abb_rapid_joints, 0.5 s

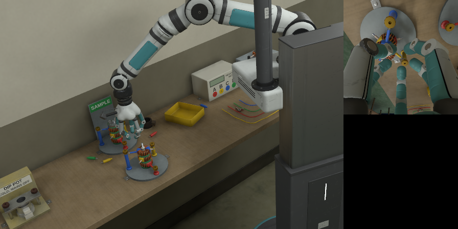R joints -72 62 69 0 48 121, 266 633 162, 1 0 -100, 66 -75 0, 32, tips 0 -25 147, 22 -9 146, 15 19 146, -13 21 147, -24 -7 147. Torso joints 877. Base. Camera -1180 730 1078, 84 -16 -51, -27 -95 -14
MoveAbsJ [-72.0,62.4,68.9,-0.3,48.2,120.8], vmax, fine, tool0;
g_MoveTo 32.5;
Set_thumb [0.0,-24.5,146.6];
Set_index [22.4,-9.0,146.1];
Set_middle [14.7,18.8,146.0];
Set_ring [-13.0,20.6,146.5];
Set_little [-24.1,-6.8,146.6];
Set_torso [876.8];
Set_base [0.0,0.0,0.0];

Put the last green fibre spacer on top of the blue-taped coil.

MoveAbsJ [-70.8,60.3,73.1,-0.3,46.4,119.6], vmax, fine, tool0;
g_MoveTo 33.7;
Set_thumb [0.0,-24.3,146.5];
Set_index [23.2,-8.1,147.0];
Set_middle [14.8,19.9,146.6];
Set_ring [-13.7,20.7,146.9];
Set_little [-24.3,-7.5,147.0];
Set_base [-0.1,-0.1,0.0];
